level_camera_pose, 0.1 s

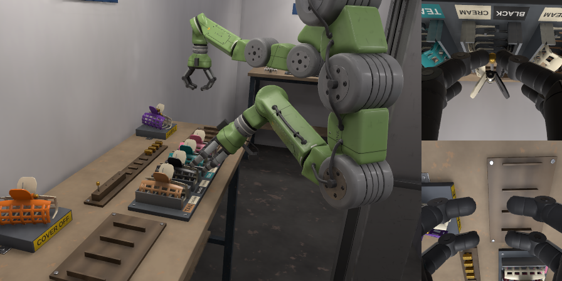R -36 301 1394, 0 100 0, 97 0 -26, 26, tips 18 -21 131, 18 21 131, -18 20 130, -18 -20 130. L -5 392 877, -65 74 18, -26 0 -97, 4, tips 19 10 147, 18 -10 146, -18 -40 147, -18 41 147. Base. Camera 1333, 2 35 94, 100 -4 0
R491575599500600500597500474026t500500500i500500500m500500500r500500500 L499598469435574518474500403004t500500500i500500500m500500500r500500500 B500500500

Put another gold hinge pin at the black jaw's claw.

Rr500501500 L498598469435574518474500403000t499495498i500507497
